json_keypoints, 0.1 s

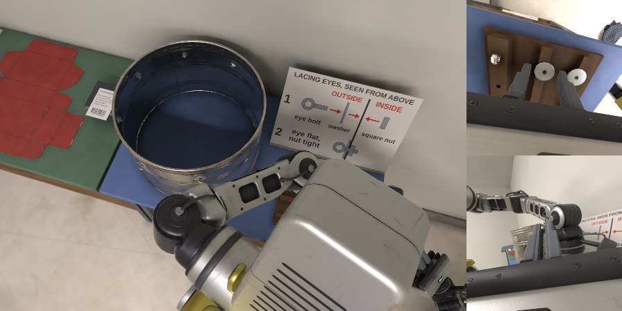R 401 -206 216, 10 86 50, 99 -12 0, 6. L 462 -100 35, 0 0 -100, -92 -39 0, 42. Base. Camera -7 46 1117, 32 25 -91, 64 -77 1
{"right": {"points": [389.1, -309.0, 155.9, 388.4, -204.4, 216.3, 414.2, -207.5, 216.3]}, "left": {"points": [461.0, -99.5, 154.8, 433.3, -111.7, 34.7, 489.9, -87.5, 35.0]}, "base": [0.0, 0.0, 0.000]}

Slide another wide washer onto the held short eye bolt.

{"right": {"points": [389.0, -308.8, 155.8, 391.3, -204.7, 216.2, 411.2, -207.0, 216.1]}, "left": {"points": [460.8, -99.4, 148.8, 433.3, -111.8, 28.7, 489.8, -87.5, 29.0]}, "base": [-0.1, 0.0, 0.000]}
